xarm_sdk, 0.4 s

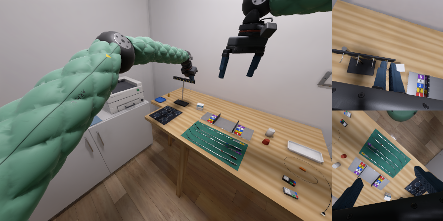R 536 -353 416, 0 0 -100, 0 100 0, 110. L 993 -365 259, 34 -48 -81, -78 -62 4, 8. Camera 150 -21 527, 83 -13 -54, -16 -99 0
right.set_servo_cartesian([535.9, -353.3, 415.8, 179.9, -0.1, 180.0])
right.set_gripper_position(850)
left.set_servo_cartesian([992.8, -365.1, 259.3, 177.3, -36.1, -50.1])
left.set_gripper_position(58)

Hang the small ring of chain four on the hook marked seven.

right.set_servo_cartesian([536.3, -353.1, 415.7, 180.0, 0.0, 180.0])
left.set_servo_cartesian([996.1, -368.1, 255.0, 177.3, -36.1, -50.1])
left.set_gripper_position(55)
